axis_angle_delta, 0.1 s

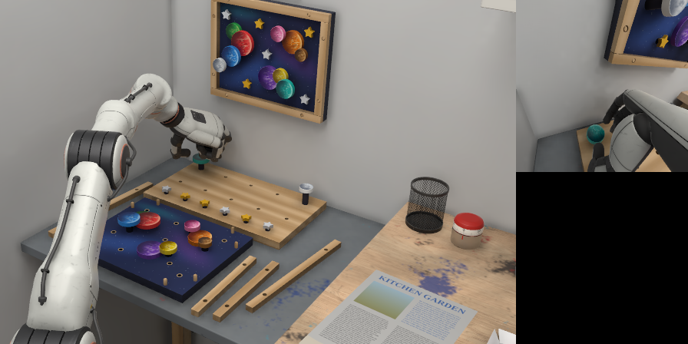R 866 333 70, 28 27 -92, 77 -64 5, 28, tips 23 32 154, 23 101 156, 9 62 106, -14 57 94, -30 55 84. Base. Camera -470 -688 886, 75 47 -46, 55 -84 3

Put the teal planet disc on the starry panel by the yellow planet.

position: 0.5 0.1 -0.1; rotation: -0.05 0.05 -1.00 1.0; gripper: 2.8; thumb: 0.0 0.0 0.0; index: 0.0 0.0 0.0; middle: 0.0 0.0 0.0; ring: 0.0 0.0 0.0; little: 0.0 0.0 0.0
base: 0.0 0.0 0.0
